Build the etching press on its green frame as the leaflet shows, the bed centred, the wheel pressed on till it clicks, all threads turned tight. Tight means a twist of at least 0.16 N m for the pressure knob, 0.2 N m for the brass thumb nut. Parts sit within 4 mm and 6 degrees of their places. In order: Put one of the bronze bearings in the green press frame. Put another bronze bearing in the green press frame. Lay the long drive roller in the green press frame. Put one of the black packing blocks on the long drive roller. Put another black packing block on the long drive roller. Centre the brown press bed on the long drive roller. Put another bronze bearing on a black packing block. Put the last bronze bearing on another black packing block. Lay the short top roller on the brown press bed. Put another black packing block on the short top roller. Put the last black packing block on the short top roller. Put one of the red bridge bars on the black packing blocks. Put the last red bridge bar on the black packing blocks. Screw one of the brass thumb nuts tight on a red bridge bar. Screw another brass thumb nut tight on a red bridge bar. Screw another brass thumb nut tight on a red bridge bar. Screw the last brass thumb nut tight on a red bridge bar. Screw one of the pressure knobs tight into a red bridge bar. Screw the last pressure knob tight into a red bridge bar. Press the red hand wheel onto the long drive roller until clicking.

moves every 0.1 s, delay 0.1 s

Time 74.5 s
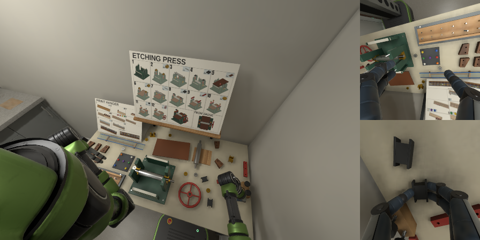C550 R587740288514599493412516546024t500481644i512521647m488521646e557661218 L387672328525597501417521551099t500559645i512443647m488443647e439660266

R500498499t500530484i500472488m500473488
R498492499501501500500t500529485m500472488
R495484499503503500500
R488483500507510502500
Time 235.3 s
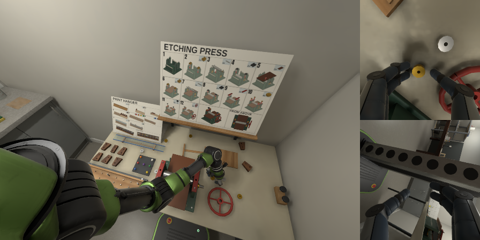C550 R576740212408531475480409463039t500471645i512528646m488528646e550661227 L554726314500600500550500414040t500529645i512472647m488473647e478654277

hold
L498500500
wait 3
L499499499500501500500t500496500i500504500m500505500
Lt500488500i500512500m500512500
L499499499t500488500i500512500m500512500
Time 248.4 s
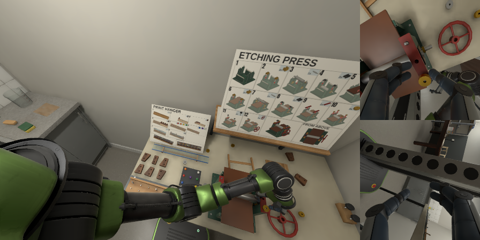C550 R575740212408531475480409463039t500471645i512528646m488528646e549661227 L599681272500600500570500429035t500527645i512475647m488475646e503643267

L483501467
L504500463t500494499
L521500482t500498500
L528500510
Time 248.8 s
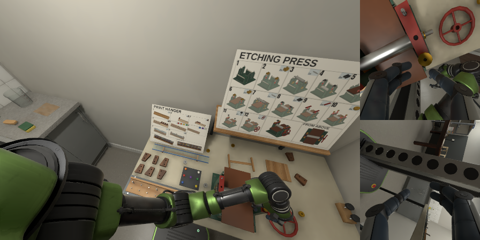C550 R576740212408531475480410463039t500471645i512528646m488528646e550661227 L594681263500600500570500429034t500526645i512475647m488475647e499647263

L536499529t500501500
L539498534
L516498533i500508499
L487498530i500504499
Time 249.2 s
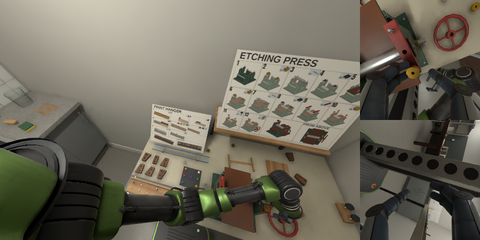C550 R576740212408531475480410462039t500471645i512528646m488528646e551661227 L604682267499600500570501429039t500526645i512472647m488468648e509641265

L469500510i500501500m500506499
L468499488m500502499
L468499476m500501500
L469499474
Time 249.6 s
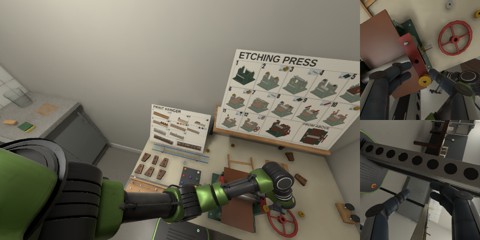C550 R575740212408531475480409463039t500471645i512528646m488528646e549661227 L599681272500600500570500429034t500527645i512475646m488475646e503643267

L483501467t500495499
L504500463t500494499
L521500482t500498500
L528500510
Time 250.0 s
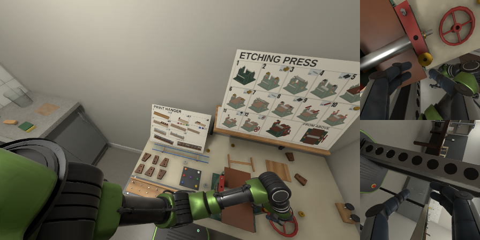C550 R576740212408531475480410463039t500471645i512528646m488528646e550661227 L594681263500600500570500429034t500526645i512475647m488475647e499647263

L536499529t500501500
L539498534
L516499533i500508498
L487498531i500503499
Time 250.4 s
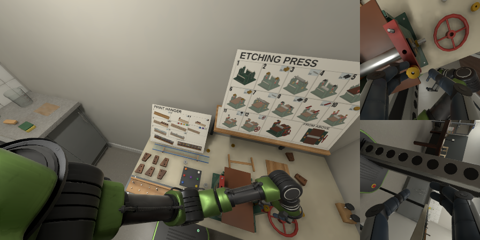C550 R576740212408531475480410462039t500471645i512528646m488528646e551661227 L604682267499600500570501429039t500526645i512472647m488468648e509641265

L470500510m500506498
L468499488m500502499
L468499476
L468499474m500499500
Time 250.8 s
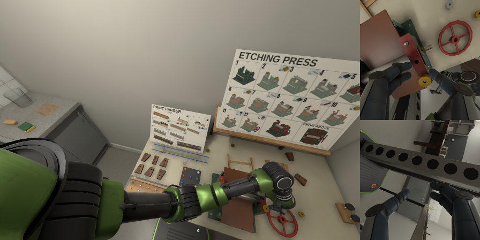C550 R575740212408531475480409463039t500471645i512528646m488528646e549661227 L599681273500600500570500429034t500527645i512475646m488476646e503643267

L483501467t500495500
L504500462
L521499482t500498500
L528500510
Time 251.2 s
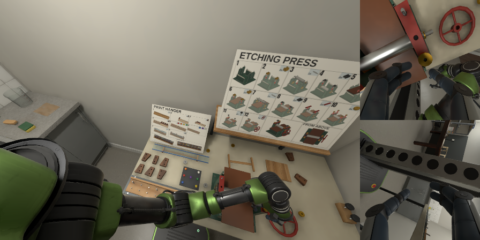C550 R576740212408531475480410463039t500471645i512528646m488528646e550661227 L594681263500600500570500429034t500526646i512475646m488475646e499647263

L536499530
L540499535t500501500i500504500
L516499533i500507500
L487498530i500503500m500508499
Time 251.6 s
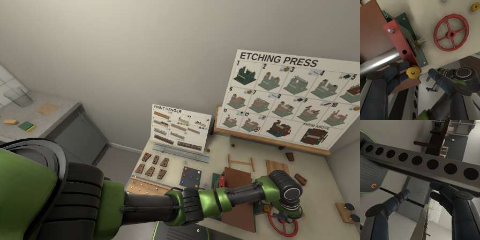C550 R576740212408531475480410462039t500471645i512528646m488528646e551661227 L604682268499600500570501429038t500526646i512472647m488468647e509640266

L469500510
L468499488m500502500
L468499476
L469499474
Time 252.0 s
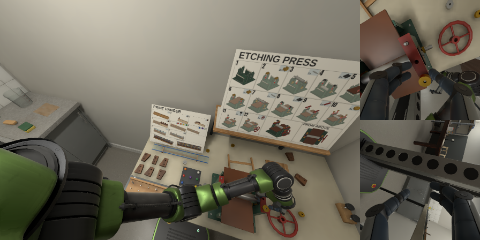C550 R575740212408531475480409463039t500471645i512528646m488528646e549661227 L599682273500600500570500429034t500527646i512475647m488475646e503643267

L483501467t500495499
L504500462t500494499
L521500482t500498500
L528500510
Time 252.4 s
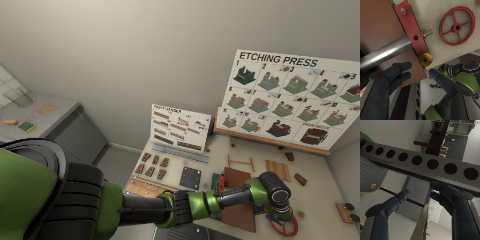C550 R576740212408531475480410463039t500471645i512528646m488528646e550661227 L594682263500600500570500429034t500526646i512475647m488475646e499647263

L536499530
L539498535
L516499533i500508498
L487498530i500503499
